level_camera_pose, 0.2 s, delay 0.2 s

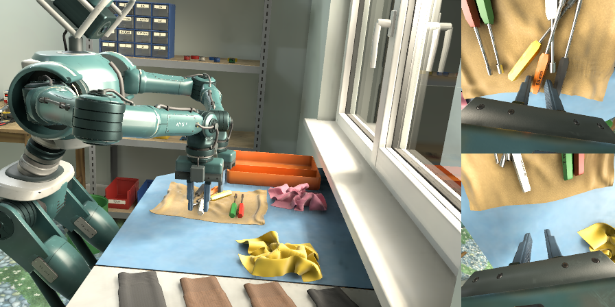R -54 436 1035, 1 100 1, 100 -1 -8, 27. L -20 484 1295, 0 100 0, -95 0 32, 27. Base. Camera 1242, 2 28 96, 100 -6 0
R486609509501600501600499492027 L495621574500600500405500532027 B500500500

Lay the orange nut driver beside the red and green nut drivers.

L495621574500600500406500533000
